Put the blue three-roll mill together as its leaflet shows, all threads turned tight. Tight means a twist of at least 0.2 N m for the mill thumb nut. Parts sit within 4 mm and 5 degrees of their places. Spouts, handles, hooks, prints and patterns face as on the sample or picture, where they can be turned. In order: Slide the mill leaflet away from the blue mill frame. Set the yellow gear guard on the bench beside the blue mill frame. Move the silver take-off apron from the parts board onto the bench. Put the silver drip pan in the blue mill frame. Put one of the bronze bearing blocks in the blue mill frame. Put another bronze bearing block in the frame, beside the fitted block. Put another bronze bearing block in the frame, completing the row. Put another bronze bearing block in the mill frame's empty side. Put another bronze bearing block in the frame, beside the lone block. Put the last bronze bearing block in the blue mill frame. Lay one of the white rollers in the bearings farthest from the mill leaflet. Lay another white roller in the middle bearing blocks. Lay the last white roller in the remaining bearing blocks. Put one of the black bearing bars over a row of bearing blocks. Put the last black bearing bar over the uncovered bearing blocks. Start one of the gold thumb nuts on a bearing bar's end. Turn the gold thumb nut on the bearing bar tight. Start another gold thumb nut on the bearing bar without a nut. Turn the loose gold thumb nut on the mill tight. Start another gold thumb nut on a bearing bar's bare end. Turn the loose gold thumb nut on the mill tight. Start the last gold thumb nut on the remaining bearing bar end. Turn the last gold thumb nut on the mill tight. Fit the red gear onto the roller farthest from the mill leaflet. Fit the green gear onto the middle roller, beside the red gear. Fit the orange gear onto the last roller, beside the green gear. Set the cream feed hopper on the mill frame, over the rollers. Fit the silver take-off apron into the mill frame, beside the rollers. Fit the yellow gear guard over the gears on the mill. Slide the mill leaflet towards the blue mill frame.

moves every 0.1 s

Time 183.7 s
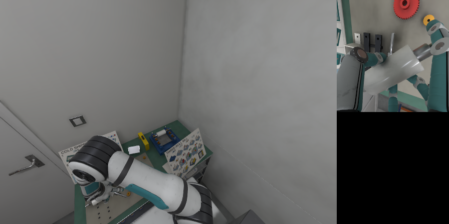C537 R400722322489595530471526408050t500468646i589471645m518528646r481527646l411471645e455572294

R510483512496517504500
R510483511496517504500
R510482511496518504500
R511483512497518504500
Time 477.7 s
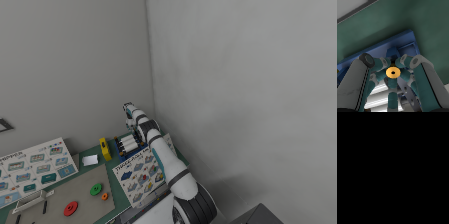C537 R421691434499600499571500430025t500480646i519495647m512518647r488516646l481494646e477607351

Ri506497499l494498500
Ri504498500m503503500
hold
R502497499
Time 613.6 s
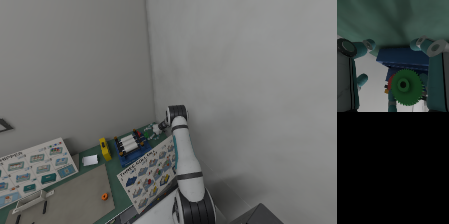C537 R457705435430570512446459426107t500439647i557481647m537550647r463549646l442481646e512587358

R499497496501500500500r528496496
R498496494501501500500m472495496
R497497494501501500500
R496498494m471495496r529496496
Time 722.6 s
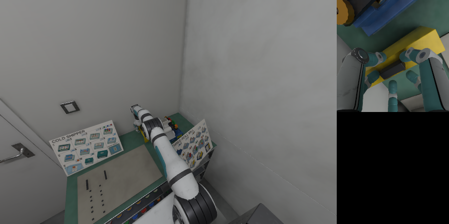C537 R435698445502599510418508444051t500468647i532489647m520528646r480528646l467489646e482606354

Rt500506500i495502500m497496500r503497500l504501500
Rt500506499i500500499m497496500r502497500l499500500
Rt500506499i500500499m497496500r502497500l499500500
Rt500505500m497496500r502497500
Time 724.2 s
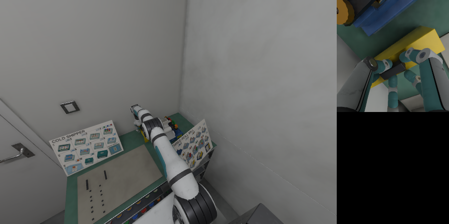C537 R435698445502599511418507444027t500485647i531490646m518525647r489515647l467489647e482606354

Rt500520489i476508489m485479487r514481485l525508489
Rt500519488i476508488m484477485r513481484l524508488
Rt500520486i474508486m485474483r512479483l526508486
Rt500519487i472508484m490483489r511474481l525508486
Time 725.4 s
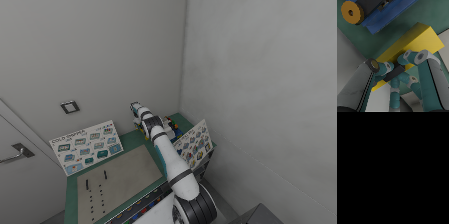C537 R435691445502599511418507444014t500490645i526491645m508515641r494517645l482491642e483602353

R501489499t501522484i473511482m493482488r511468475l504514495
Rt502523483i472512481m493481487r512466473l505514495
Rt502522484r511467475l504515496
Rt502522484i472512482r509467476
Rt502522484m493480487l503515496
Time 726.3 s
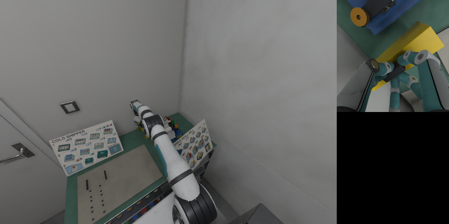C537 R436687446502599510417507444014t500490645i526492644m508515641r493517645l483492642e484599353

R519463504500502501500t503522484r508465475l501518496
R523455504500502501500t503522484
R524451505500502501500t503522484
R525450506500502501500t503522484l500519496
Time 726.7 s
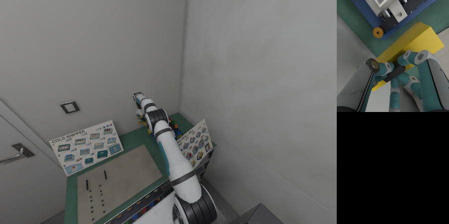C537 R445668448501599510415506447014t500490645i526492644m507515641r493517645l483492642e489588351

R526452506500502501500t503522484i473513482m494478486r507464474
R530459507500502501500t503522484l501519496
R535468508500502501500t503522484i473514482
R543480510500503501500t503522483m495478485l501519495
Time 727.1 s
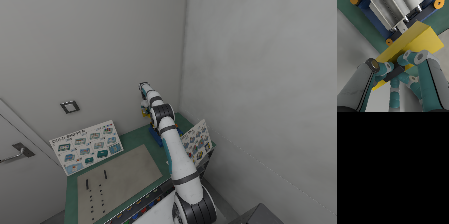C537 R458650452500599510414505450014t500490645i526492644m507515641r493517645l482492642e496581351

R549490511t503522483r507463473
R552496512500502501500t503522483r506463473
R553498512500503501500t504522484
R553501512t504522484i474514482
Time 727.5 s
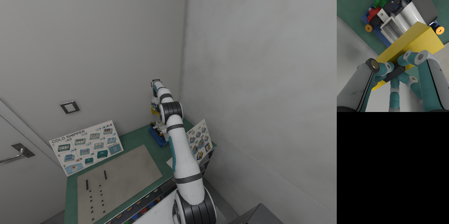C537 R480648458498599510412503453014t500491645i526493644m507515641r493517645l482492642e506578352

R552503512500502501500t504522483m496477485
R550508512500503501500t504522483r506462472
R548514512t504522483
R544518510501502500500t504522484i474515482
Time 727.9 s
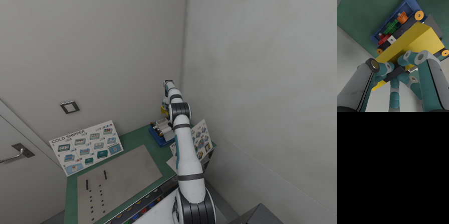C537 R502652464497599510410502456014t500491645i526493644m507515641r493517645l482492642e516583357

R538518508501502501500t504522484
R527513505t504522484m496476485r505461472
R516507503500501500500t504522483
R506502500t504522483
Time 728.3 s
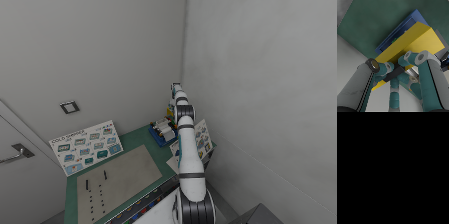C537 R514659467496599510409501458014t500490645i526494644m507515641r493517646l482492642e521587359

Rt505522484m497476485
Rt505522484l502520495
Rt505522483m497475484
Rt505522483r506461471
Rt505522483
Rt505522483
R499498498t505522483
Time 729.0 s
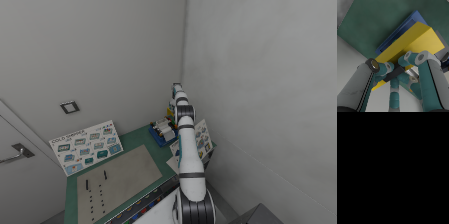C537 R515659467497599510409501458014t500490645i526494644m507515641r493517646l482492642e521587359

Rt505522483
R499498498t505522483m498475484
Rt505522483
Rt505522483
Rt505522483i473513481
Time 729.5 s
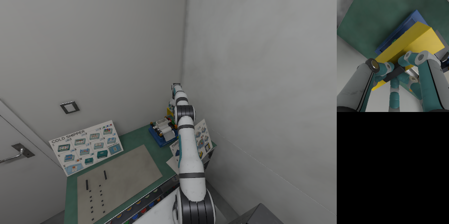C537 R515659467497599510409501458014t500490645i526494644m507515641r493517646l482492642e521587359

R501501499501499501500t506522483m498474483
R501506499t506522483
R501512499500499501500t506522483
R500518499500499501500t506522483l501520495
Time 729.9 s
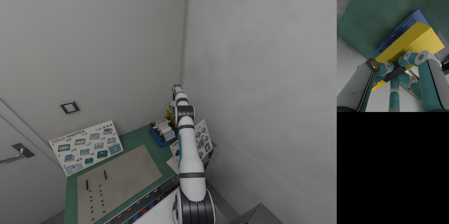C537 R515664468495599511410500457014t500490645i526494644m507515641r493517645l482492642e522588359

R500523498501499501500t506522483
R500525498t506522483
R500525498501500500500t506522483
R500524498502500500500t506522483
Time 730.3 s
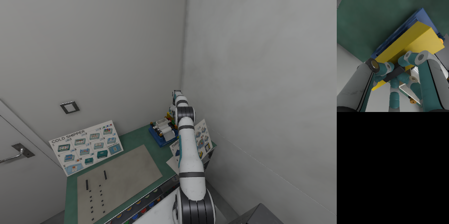C537 R515676467494599512410500456014t500490645i526494644m507515641r493517646l482492642e522590360

R500522498t506522483
R500517498501500501500t506522483
R500512498t506522483m498473482
R501506497t506522483
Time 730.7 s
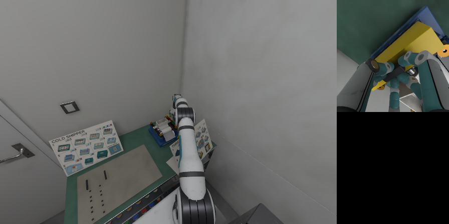C537 R515683467493599513410500456014t500490645i526494644m507515641r493517645l482492642e522592361

R501502496t506522483
R500500497500500499500t506522483
R500500499499500499500t506522483
R499500500t506522483
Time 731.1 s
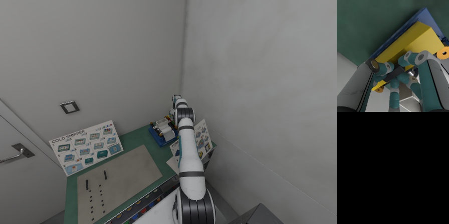C537 R515685467494599512410500456014t500490645i526494644m507515641r493517645l482492642e522593361

R499501500499500499500t506522483
Rt506522484
R499500499t506522484
R500498499500500500500t506522484m499472482
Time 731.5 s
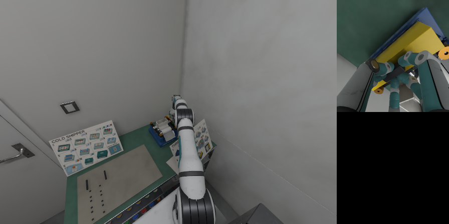C537 R515686467495599511410500456014t500490645i526494644m507515641r493517645l482492642e522595362

R500498499t506522484
Rt506522484
Rt506522483
Rt506522483
Rt506522484i472514481m499472481
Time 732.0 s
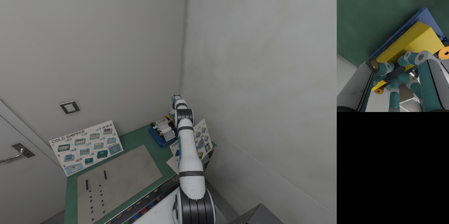C537 R515685467495599511410500456014t500490645i526494644m507515641r493517645l482492642e522595362

Rt506522484
Rt506522483
R500499499t503512493i485508492m499484492r507478486l501509498
R500499499499500500500t500501500i499500500m500499500r500499500l501500500
R500498498t500499500i501500500m500501500r499500500l499500500
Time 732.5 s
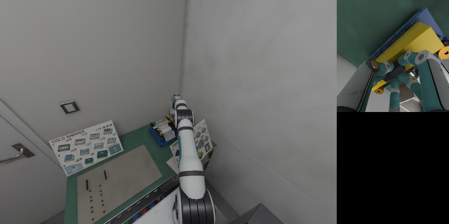C537 R515685467495599510410500456016t500489646i527493645m508516642r493518646l482491642e522596363

R500496498m501501500r499500500
R501490497t500499499r499500499l498501500
R502480495i500500499m501500499l498501500
R505471491t500495499i504498500m503503500r496503499l494499500
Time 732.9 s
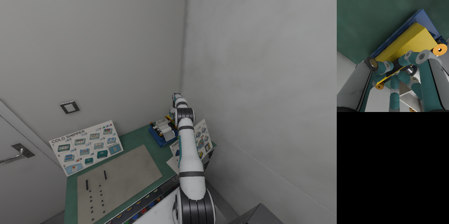C537 R516680466495599510410500456018t500488645i527493644m508517641r492519645l480492642e522593361

R508464487t500487501i510496502m509509503r493506501l488497503
R510461484t500481501i514494502m512513504r490508501l484496503
R510463482t500481502i515494502m513514504r490509501l482495504
R508471485t500487501l487497502
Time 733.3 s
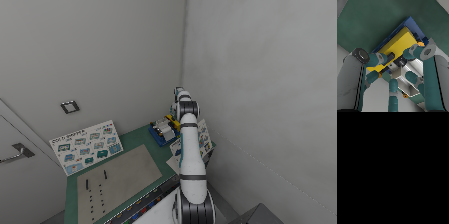C537 R520664460495599510410500456052t500468646i541487646m521530645r482527646l463487646e524579355

R506481490i505498501l493498502
R503490494i501499500m502502501r498502500
R501496497t500499500i499500500m500500501l501501500
Ri498500500m499498500r499500500l502501500
Ri497501500l503501500
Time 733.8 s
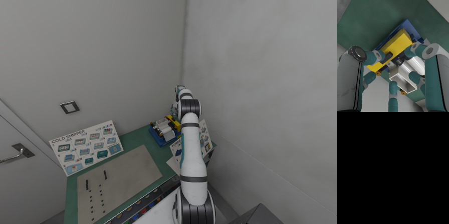C537 R521660458495599510410500456060t500463647i544486646m524533647r479530646l459487647e525575352

Ri497501500m499497500l503501500
R500497498i497501500m499498500l503501500
R500492498i497501500l503501500e500494501
R500485499i497501500e500487501
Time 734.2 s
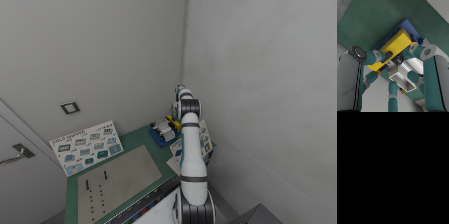C537 R521660458495599510410500456058t500463647i540487646m522530646r478530646l463488647e525575352

R500479499i497501500e500482501
R500475498i497501500e499480500
R500474498i497501500l501500500e499480500
R500478499e499481501
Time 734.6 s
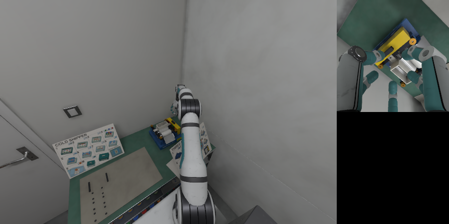C537 R521658458495599510410500456058t500463647i537488646m522530646r478530646l464488647e525575352

R500479499e500481501
R500479499e500481501
R500478498e500480500
R500479498e499481501
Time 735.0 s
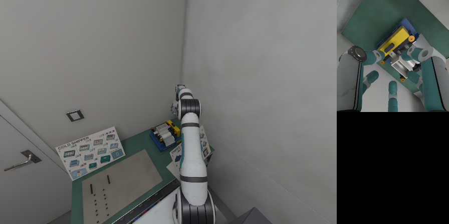C537 R521659458495599510410500456058t500463647i536489646m522530646r478530646l465488647e525575352

R500479499e499481501
R500479499e499481501
R500479498e499480501
R500483498e500481501
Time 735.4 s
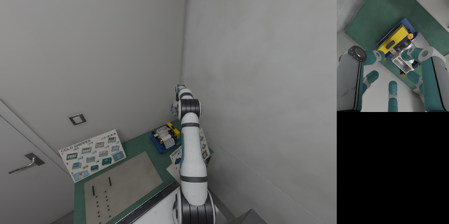C537 R521659458495599510410500456058t500463647i536489646m522530646r478530646l465488647e525575352

R500489499e500487502
hold
hold
R500498498
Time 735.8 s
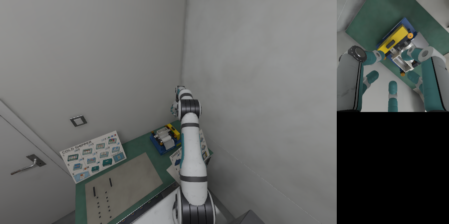C537 R521661458495599510410500456058t500463647i536489646m522530646r478530646l465488647e525575353

hold
hold
R501500495499499499500t500502500i498500500m499498500r501498500l502501500
R503503489498497497500t500503499i497501499m498497499r502497499l504502499
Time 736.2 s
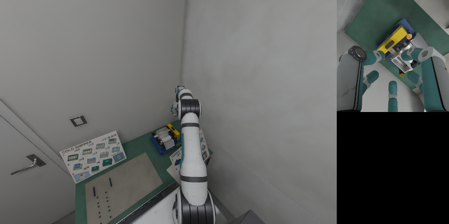C537 R522661457496600509411500455056t500464647i535489646m522530646r479529646l466489647e525575352

R506508480495493495500t500507498i491503497m494492497r506492497l510503497
R508512472493490494500t500501500i499500500m499499500r500499500l501500500
R510515467491489493500t500499501i501500501r499501501l498499501
R511516464490488492500t500497501i503499502m502503502
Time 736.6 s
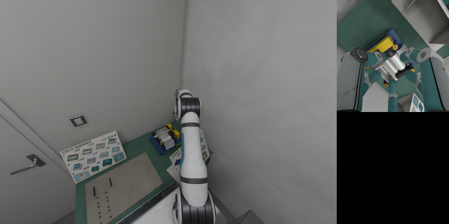C537 R526667444505600497419503442051t500466646i532490646m520527646r480527646l468489646e524571350

R511517462489487492500r499502501
R511517462489487493500
R511517463488487493500
R511517463487488493500
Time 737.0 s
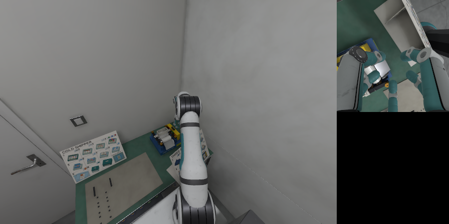C537 R531676428519597483433500426053t500465646i533489647m521528647r480528647l467489647e523568348

R511517463487488494500
R512517464487488494500
R511516466488490495500
R509514470489491496500
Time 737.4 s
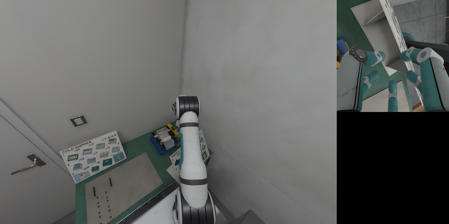C537 R537683412530590469445490417053t500465646i533489647m521528647r480528647l467489647e522568348

R507509478492494497500
R504505486495496498500
R502502493497498499500
hold
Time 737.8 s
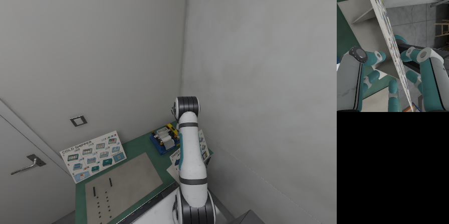C537 R539686407534587464450485415053t500465646i533489647m521528647r480528647l467489647e521569348

hold
hold
R501503498t500501500i498501500m499498500r501499500l502501500
R502507496t500505500i495502500m497496500r503496500l505502500
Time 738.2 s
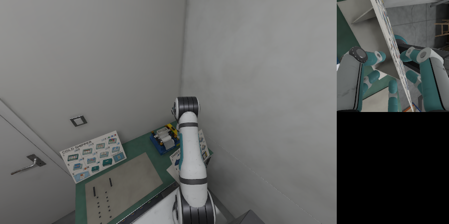C537 R539687407534587464450485415052t500466646i532490647m520527647r480528647l468489647e521569349

R504512494m497496500
R506515493501500501500t500505500i495501500m497496500r503496500l505502500
R507515493t500505500i495501500m497496500r503496500l505502500
R506513493t500505500i495501500m497496500r503496500l505502500
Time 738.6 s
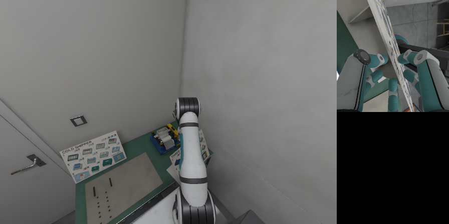C537 R541693404534587465450485415040t500472646i527491647m517523647r484523647l474492647e522571350

R504509495t500505500i495502500m497496500r503496500l505502500
R502505497t500505500i495502500m497496500r503496500l505501500
Rt500505500i495502500m497496500r503496500l505501500
R500500498t500505500i495502500m496495500r503496500l505501500
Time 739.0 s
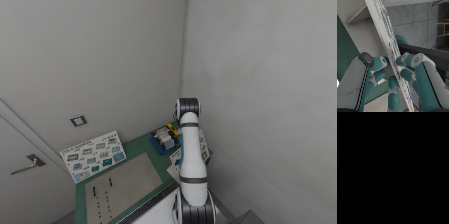C537 R542696404534587465450485415028t500479647i521493647m513518647r487518647l479493647e523572351

Rt500505500i495502500m496495500r503496500l505502500
Rt500505500i495502500m496495500r503496500l505502500
Rt500505500i494502500m496495500r503495500l506502500
Rt500505500i494502499m499499499r503495499l506502499
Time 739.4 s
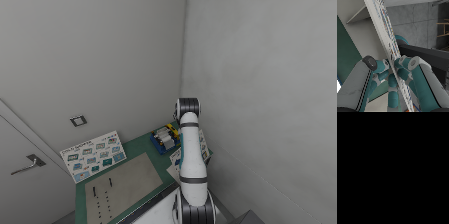C537 R542696404534587465450485415017t500485647i516495648m510514648r490514647l485495647e523572351

R500499499t500505500i498500499r503495499l506502499
Rt500505500r503496500l506502500
R499499500t500505500r503496500
R499499501500501500500t500506500r503496500l506502500
